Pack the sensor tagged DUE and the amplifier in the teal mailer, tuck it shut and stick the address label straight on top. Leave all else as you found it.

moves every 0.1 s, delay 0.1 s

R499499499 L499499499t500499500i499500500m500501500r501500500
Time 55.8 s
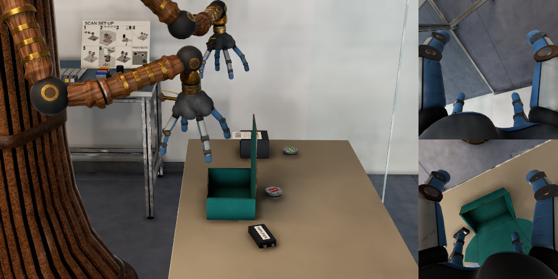C522 R489675678506599513593490535195t500390679i609500679m500609679r391500679e388623633 L517675893511599494404509473195t500610679i610500679m500390679r390500679e472604800

R500498505501502502500t500506500i494500500m500494500r506500500 L499501498503502500500t500494500i494500500m500506500r506500500
R503497515503506504500t500512500i489500500m500489500r511500500 L500503496506505500500t500488500i488500500m500512500r512500500
R506497528506510508500t500511500i489500500m500489500r511500500 L501508492512509501500t500489500i488500500m500512500r512500500
R508495540511515511500t500508500i489500500m500489500r511500500 L503512488518514501500t500492500i489500500m500511500r511500500
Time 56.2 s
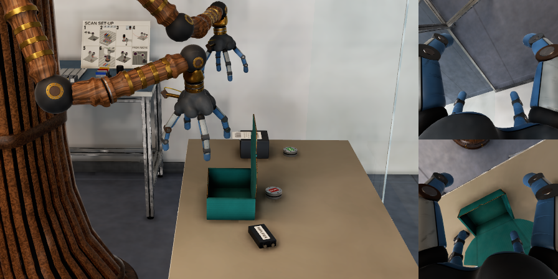C522 R490675683502599516596494529181t500400679i601500679m500601679r399500679e391622634 L518676892510599500403510479181t500600679i600500679m500400679r400500679e471606797

R506496544516518511500t500505500i489500500m500489500r511500500 L503514485521517499500t500495500i489500500m500511500r511500500
R501499542520519509500t500505500i489500500m500489500r511500500 L502514483522519497500t500495500i489500500m500511500r511500500
R494502536520518505500t500506500i489500500m500489500r511500500e484513516 L500512483520519496500t500494500i489500500m500511500r511500500
R488505529519517500500t500507500i489500500m500489500r511500500e469519518 L499510483515519494500t500493500i489500500m500511500r511500500
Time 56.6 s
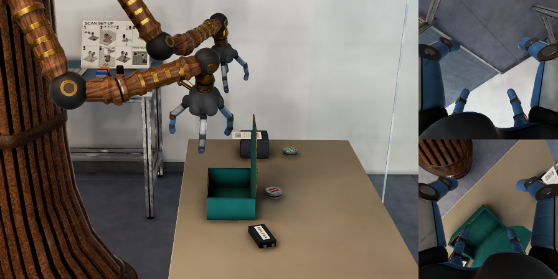C522 R493674703493591541600506502160t500408679i587500679m500587679r413500679e399621642 L520683886515595528401513510159t500592679i587500679m500413679r413500679e453620782

R485507523518515498500t500508500i489500500m500489500r511500500 L498510483512518492500t500492500i489500500m500511500r512500500
R484508517514511496500t500508500i489500500m500489500r511500500 L498508485508515492500t500491500i488500500m500512500r512500500
R484508510509508495500t500509500i489500500m500489500r511500500 L498506486504511492500t500491500i488500500m500512500r512500500e454514508
R483507506506506495500t500509500i489500500m500489500r511500500 L499505486502510493500t500491500i488500500m500512500r512500500e456511514
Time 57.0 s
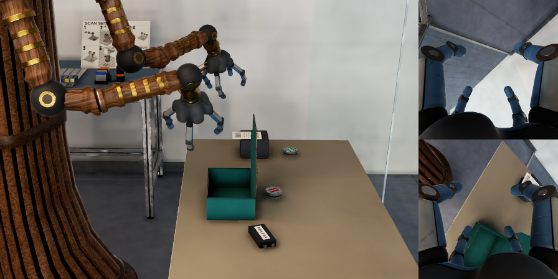C522 R488676712505580559599505485139t500416679i576500679m500576679r424500679e382630652 L520686880531588537408518534138t500583679i575500679m500425679r426500679e425632780

R483507505505505496500t500509500i489500500m500489500r511500500 L499504485501510493500t500491500i488500500m500512500r512500500e450509525
R483506504503504496500t500509500i495500500m500495500r505500500 L498502486500509492500t500491500i488500500m500512500r512500500
R484505499500500495500t500510500i495500500m500495500r505500500 L496500485499507492500t500489500i488500500m500512500r512500500
R484504495497498495500t500511500 L494500483497506493500t500488500i488500500m500512500r512500500e454498536
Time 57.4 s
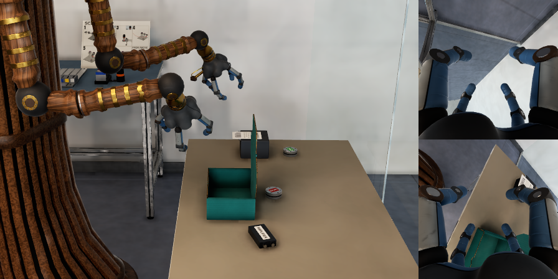C522 R480680715516575565597499477114t500429679i564500679m500564679r436500679e367635666 L521687873547582534417527548109t500570679i559500679m500441679r442500679e403636791

R485504493496497496500t500505499i489500498m500489498r511500498 L494501481496506493500t500488500i494500500m500506500r506500500e464497524
R485505493496497496500i499500500m500499500r501500500 L495501481496505493500t500487500i495500500m500505500r505500500e470497516
R485505491496496496500t500502500 L494501479496505493500t500488500e472496511
R482505486493491495500 L490500470495504491500t500495498i489500497m500511497r511500497
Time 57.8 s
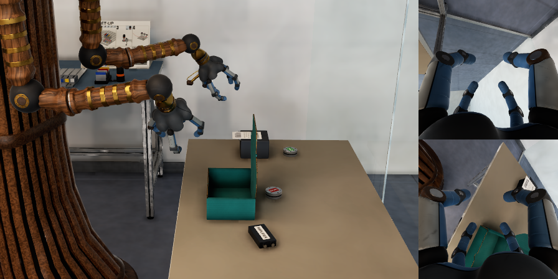C522 R474682712519577561598491482102t500436678i558500679m500558679r442500679e359636677 L520688865557578527424538553083t500554679i549500679m500451679r451500679e385635804

R480505479489486493500i502500500m500502500r498500500 L486500458493503488500t500498500i499500500m500501500r501500500
R479505475486483493500 L483500449490502487500t500498500
R480505469483479493500 L481498439488499486500
R481506465482476493500 L483497431487497487500e460489492
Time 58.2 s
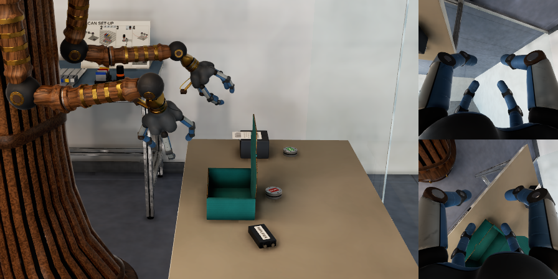C522 R466685702515585551598479507102t500439679i561500679m500561679r439500679e354636684 L514687845571569517434556550076t500549679i547500679m500453679r454500679e366630810

R484506464483475493500 L489497426486495490500e473494481
R487505464483474494500 L498497426485492493500e488501470
R489505464483473494500 L508497427485491498500
R491504464483473494500 L516497429485490502500
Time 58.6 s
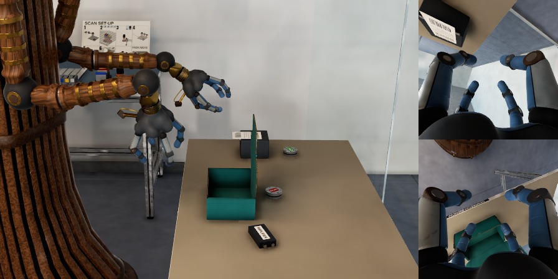C522 R459688686509594533584475549102t500439679i561500679m500561679r439500679e352636684 L511686813578562511438573529076t500548679i548500679m500452679r453500679e353628801

R492503464483473494500 L522498432484488507500
R494502463484473495500 L524498436483487511500
R496502463485473495500 L522498442482487514500
R498501462485472495500 L521497447480487516500
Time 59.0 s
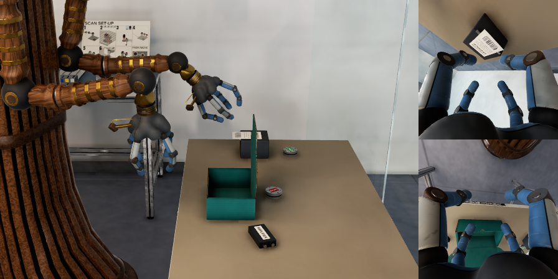C522 R456690669508599513554485583102t500439679i561500679m500561679r439500679e351636684 L521686783568573508427569498076t500548679i548500679m500452679r453500679e366633788

R499501461485472495500 L524494452478488518500
R500501461486473495500 L527492458478491519500
R501500464487474495500 L530491467480496520500
R502500465488475495500 L532490474481500521500
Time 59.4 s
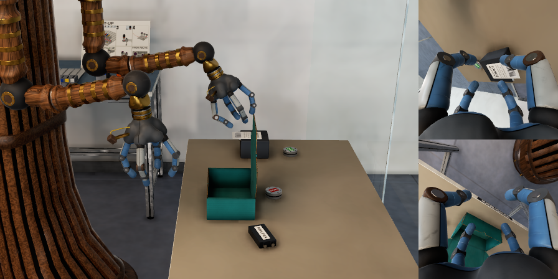C522 R456690651513599497514501599102t500439679i561500679m500561679r439500679e348636684 L531684762547588492415542467076t500548679i548500679m500452679r453500679e393637785

R502499464488475495500 L529489481483503519500
R501499463488475494500 L524489486485505516500
R498499464488476493500 L515491492490505511500
R495498468488478493500 L507493497495503505500
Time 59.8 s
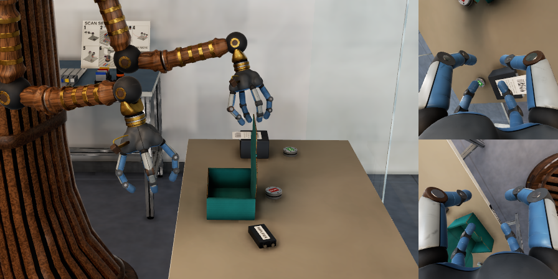C522 R457691635524596488476518595102t500439679i561500679m500561679r439500679e346636685 L543681753522593471407511465076t500548679i548500679m500452679r453500679e422633784

R494497477491483494500 L501496500497501502500
R495498485494489496500
R498499492496495497500
hold
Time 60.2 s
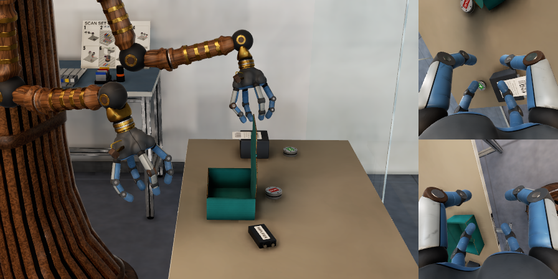C522 R455690625534593483456531584102t500439679i561500679m500561679r439500679e341635687 L543680753518593467406506466076t500548679i548500679m500452679r453500679e428632784

hold
hold
hold
hold
R498499500 L498498500
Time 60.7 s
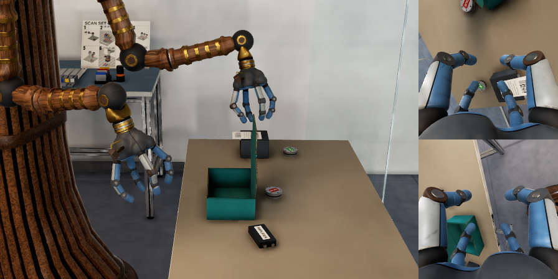C522 R456690625535592482457532584102t500439679i561500679m500561679r439500679e340635688 L544680753518593467406506466076t500548679i548500679m500452679r453500679e428632784

R498499500 L497498500
hold
hold
hold
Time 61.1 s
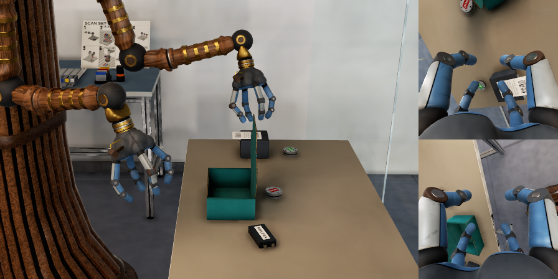C522 R456690625535592482457532584102t500439679i561500679m500561679r439500679e340635688 L543680753518593467406506466076t500548679i548500679m500452679r453500679e427632784

B501498502
B506492507
B513482516
B521472524
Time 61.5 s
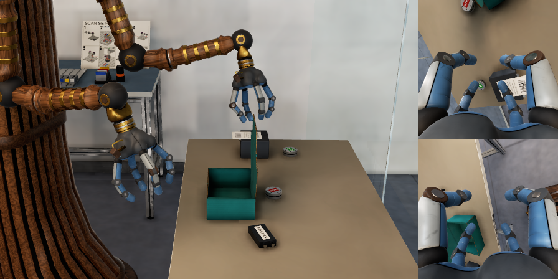C522 R458689625535592483455533583102t500439679i561500679m500561679r439500679e341635686 L543679754519592467407506464076t500548679i548500679m500452679r453500679e427632783

R500502496 B527464531
B533458537
B536454542
B538452544
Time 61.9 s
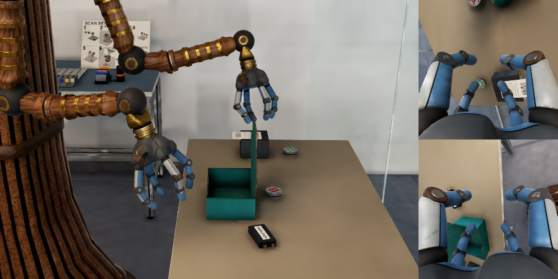C522 R475690615537592487447532578102t500439679i561500679m500561679r439500679e352635667 L547679752522593469411506455076t500548679i548500679m500452679r453500679e429632772

B538451544
B537453543
B534456540
B530461535
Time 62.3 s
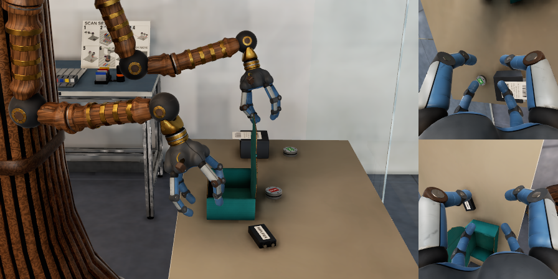C522 R499690607538592492437532571102t500439679i561500679m500561679r439500679e370635642 L552680752526593473418506443076t500548679i548500679m500452679r453500679e432632756

B525468529
B518477521
B510486513
hold
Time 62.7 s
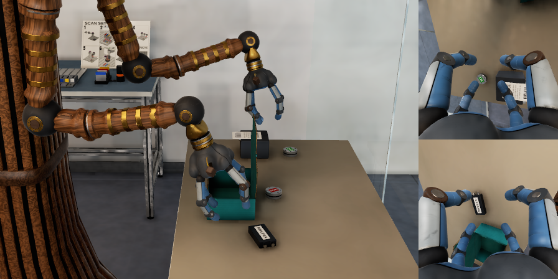C522 R514690603538592495431532565102t500439679i561500679m500561679r439500679e384635626 L555680752528593475422506437076t500548679i548500679m500452679r453500679e435632745

hold
hold
hold
L502500498
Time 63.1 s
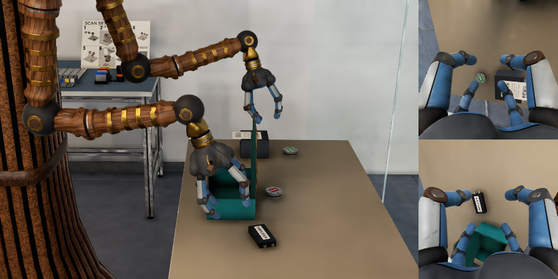C522 R514689604539592495431533565102t500439679i561500679m500561679r439500679e384635625 L554679754528592475423506437076t500548679i548500679m500452679r453500679e435632744

hold
hold
hold
hold
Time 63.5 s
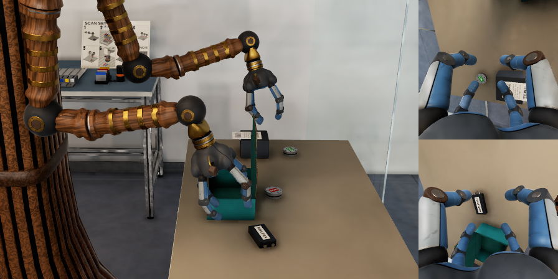C522 R515690604538592495431532565102t500439679i561500679m500561679r439500679e385635625 L555680753528593475423506437076t500548679i548500679m500452679r453500679e436632745

hold
R504500500500499502500 L501501493500500502500
R510501500501497504500 L505503485500500504500
R517502500502496508500 L510505475500500507500
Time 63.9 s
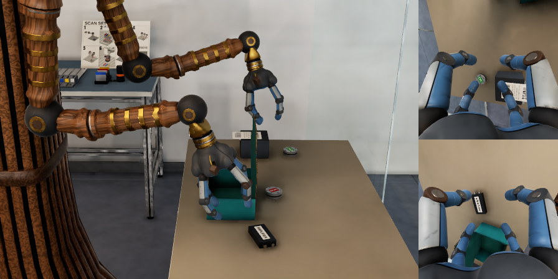C522 R516690604537593495430531564102t500439679i561500679m500561679r439500679e386635624 L555680751526593475423505437076t500548679i548500679m500452679r453500679e436631744

R522502501503494511500 L512507466500499510500
R527501501503493513500 L513508461501499512500
R528502502503492513500 L512509458501499513500
R526502505503493512500 L510509456500499512500
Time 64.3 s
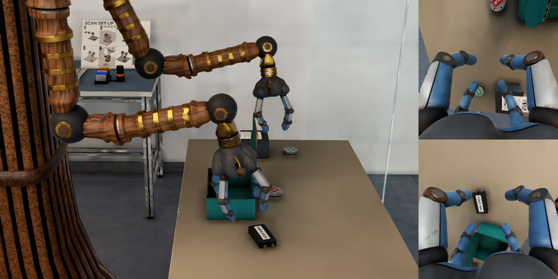C522 R526691605521598502420516558102t500439679i561500679m500561679r439500679e405637616 L561684736511596476424493436076t500548679i548500679m500452679r453500679e447628743

R522502508503494511500 L505509455500500511500
R518502512503495509500 L501509456500500510500
R514503515502496507500 L498510456500499509500
R511504516501496506500 L496511457499499507500
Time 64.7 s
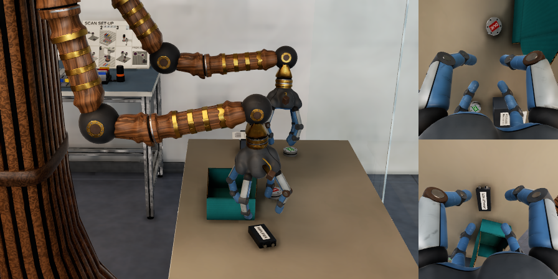C522 R535693609506600506414502552102t500439679i561500679m500561679r439500679e426634608 L563689719496597476426481435076t500548679i548500679m500452679r453500679e460621739

R509503514501497504500 L495511460499500506500
R506502510501498502500 L494510465500500505500
R503501506501499501500 L494508470500500503500
R501499503 L493506478499500502500
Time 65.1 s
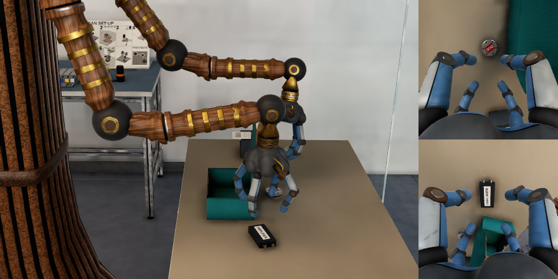C522 R539695615498600508412494547102t500439679i561500679m500561679r439500679e435631606 L560695699485596476429473434076t500548679i548500679m500452679r453500679e467617732

L495503487
L497501494
hold
hold
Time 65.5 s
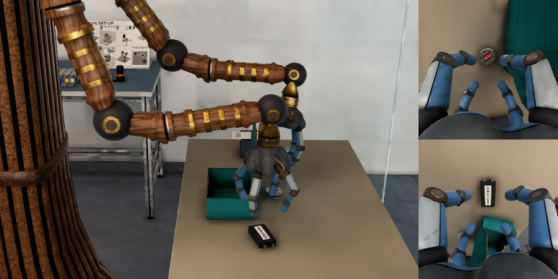C522 R539695615498600508412494547102t500439679i561500679m500561679r439500679e436631606 L559696693484596476430472435076t500548679i548500679m500452679r453500679e467617729

hold
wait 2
L500499501
hold
hold
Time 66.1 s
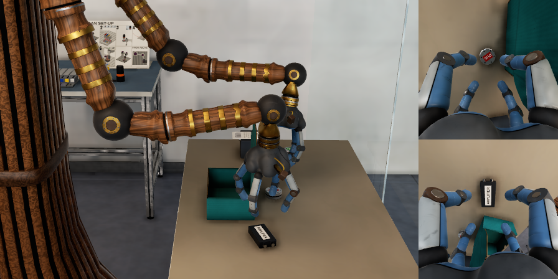C522 R539695615498600508412494547102t500439679i561500679m500561679r439500679e436631606 L559696694484596476430472435076t500548679i548500679m500452679r453500679e468617729

hold
R499506501 L498504498503500500500
R499513501 L496511495506500499500
R499523502 L495520490509501498500
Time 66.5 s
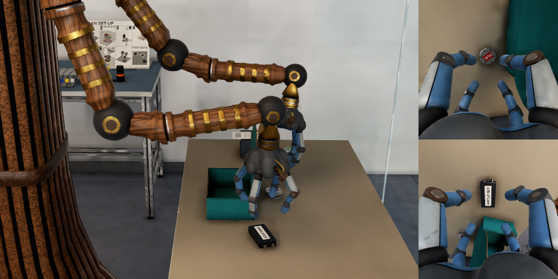C522 R539697616498600508412494547102t500439679i561500679m500561679r439500679e436631606 L559698693484596478430474434076t500548679i548500679m500452679r453500679e468616729

R499530503500500500500 L493528486512501498500
R498534503 L493531487513501497500
R498534503 L493531490511501497500
R498529503 L494528494507500498500
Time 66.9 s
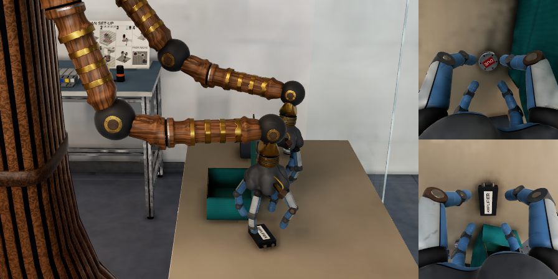C522 R539711616497600508412493547102t500439679i561500679m500561679r439500679e437630607 L557711688487599496428487431076t500548679i548500679m500452679r453500679e469615723

R498523502 L495523497503500499500
R498517502 L496518499
R499511502 L497513501
R499506501 L498506501
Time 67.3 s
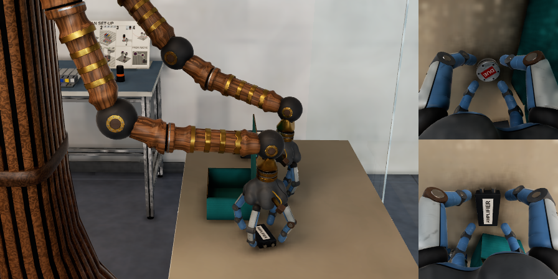C522 R539721617497600508412494547102t500439679i561500679m500561679r439500679e438630607 L555721687487599500428491431076t500548679i548500679m500452679r453500679e472612719

R499502501 L498502501
hold
hold
hold
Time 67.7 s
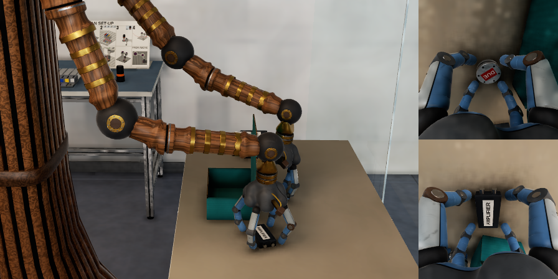C522 R539723618498600508412494547102t500439679i561500679m500561679r439500679e438630607 L555723687488599500428491431076t500548679i548500679m500452679r453500679e472612719

R499500500t500506500i494500500m500494500r506500500 Lt500495500i494500500m500506500r506500500
Rt500512500i489500500m500489500r511500500 Lt500489500i488500500m500512500r512500500
Rt500512500i488500500m500488500r512500500 Lt500488500i488500500m500512500r513500500
Rt500513500i488500500m500488500r512500500 Lt500488500i488500500m500512500r512500500
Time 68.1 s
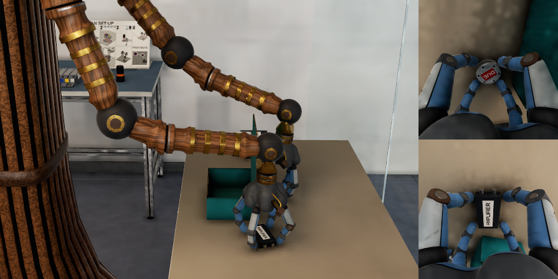C522 R539723617498600508412494547086t500448679i554500679m500554679r446500679e438630607 L555723687488599500428491431061t500540679i540500679m500460679r460500679e472612719

Rt500502499i498500499m500498499r502500499 Lt500497499i494500498m500506498r506500498
Rt500504498i494500498m500494498r506500498 Lt500493496i487500494m500511494r511500494
R499499501t500509496i485499495m499486495r514501495 Lt500488493i480500489m500519490r519500489
Rt500515495i478499493m499479493r521501493 Lt500487494i479500490m500519491r520500490
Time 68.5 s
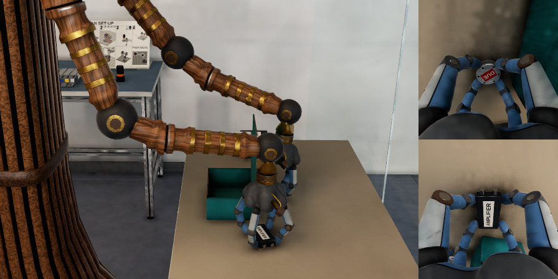C522 R539723617498600508412494547075t500453678i548501678m501548678r452499678e438630607 L555723687488599500428491431050t500536678i535500679m500466678r466500678e472612719

Ri480498493r519502493 Li480501490r519500491
Ri482495493m497483494r517504494 L498498500
Rt500511496i482493493m495485495r514506495
Ri482492493r514507495
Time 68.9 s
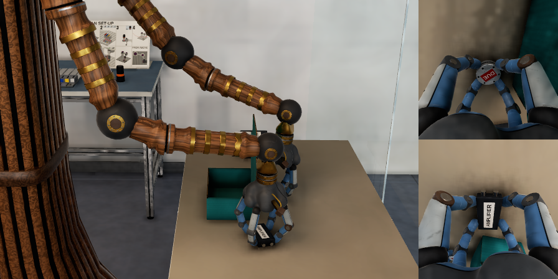C522 R539723618498600508412494547068t500456678i545504678m503543677r457496677e438630607 L555723687488599500428491431049t500535678i535500678m500466678r466500678e472612719

Ri483491494m494485495r514508495 L499498501
hold
Ri482489493m493485495r514509495
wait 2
Ri482488493m492486495r514510495
hold
R499498501i482486493m491486495r514511495 L498497501
R499497501
hold
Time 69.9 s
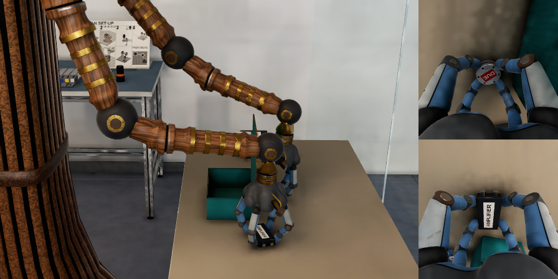C522 R539723618498600508412494547068t500456678i545503678m503543677r457497677e438630607 L555723687488599500428491431049t500535678i535500678m500466678r466500678e472612719

Ri482485493m490486495r514512495
hold
Rm489486495r514513495
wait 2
Rm488486495r514514495e505499505
hold
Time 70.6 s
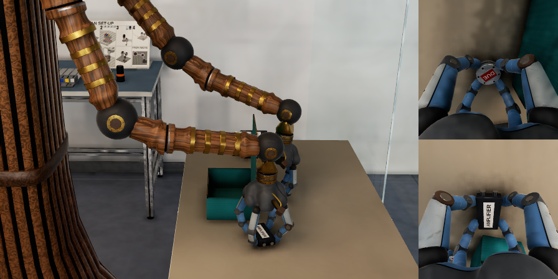C522 R539723618498600508412494547068t500456678i545503678m503543677r457497677e438630607 L555723687488599500428491431049t500535678i535500678m500466678r466500678e472612719

R499497501 L498496501t500488494i480502491m501518492
R499494500m487485494r514514494e504499503 L499493501
R499487499 L500486501
R499478499 L501477501
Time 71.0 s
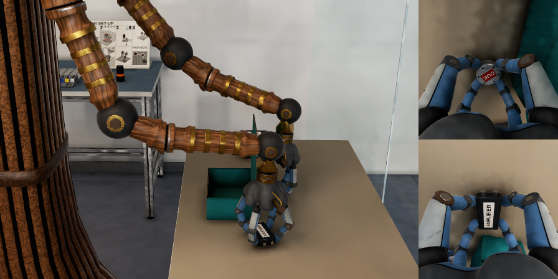C522 R539722617498600508412494547068t500456678i545503678m503544677r456497677e438630609 L555722687488599500428491431049t500535678i535500678m500466678r466500678e471613719

R497473498500503499500 L503469505500502498500
R495474498501506498500t501511496m486486494 L504463511500505496500
R493479498501509497500 L505460518500509494500
R490486498501513495500 L508460525500512492500
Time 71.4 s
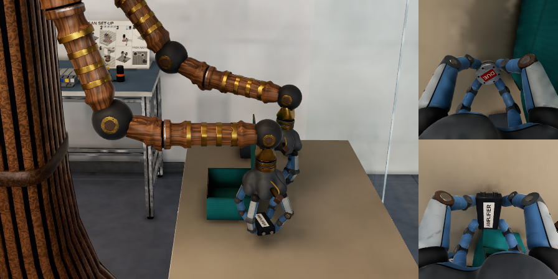C522 R538712617500600509414495551068t500456678i545503678m503544677r456497677e434632609 L557709689491600500425494434049t500535678i535500678m500466678r466500678e466617723

R489491498502516494500 L509461530500514491500
R488493499502517494500 L509461532500515490500e486509520
R488494499502517494500 L507462531499515490500
R488494499502517493500 L507462531499515490500
